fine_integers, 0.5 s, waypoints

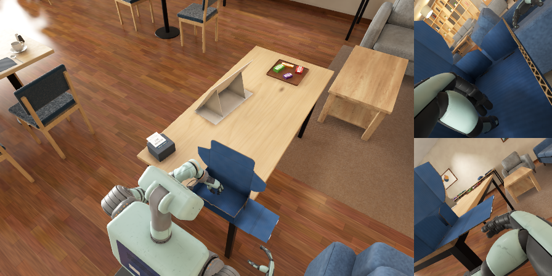R 315 -275 -4, 19 97 -12, 98 -20 -5, 75, tips 13 -4 104, 18 83 105, 4 83 105. L 456 30 35, 6 -16 -98, -37 91 -17, 10, tips 13 -26 104, 18 -49 105, 4 -49 105. Base. Camera -91 -295 1195, 54 37 -76, 57 -82 -1
31532,-27501,-391,-14730,-11440,-12448,7457,1272,-437,10432,1762,8284,10521,358,8277,10521,45600,2984,3549,-5970,30412,-2677,1007,1314,-2630,10412,1752,-4909,10517,391,-4884,10502,0,0,0

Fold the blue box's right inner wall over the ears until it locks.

31539,-27457,-1313,-14692,-11070,-12268,7465,1281,-439,10431,1737,8210,10576,359,8294,10520,45521,2474,2506,-6147,30345,-2579,53,1226,-3336,10415,1754,-4161,10531,392,-4142,10509,-3,-1,1
